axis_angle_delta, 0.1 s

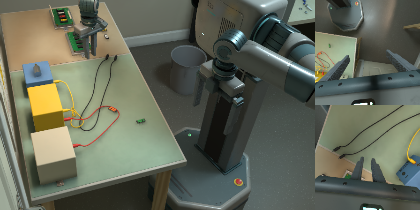R 417 -453 895, 0 0 -100, 99 10 0, 25. L 433 291 1157, 0 0 -100, 0 100 0, 128. Base. Camera 1122 790 1990, -49 -52 -70, -79 61 9

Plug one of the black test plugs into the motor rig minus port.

right position: -5.0 -1.5 -0.4; rotation: 0.02 0.01 -1.00 25.0
left position: 0.0 0.0 0.0; rotation: 0.16 -0.99 0.01 0.1
base: 0.0 0.0 0.0
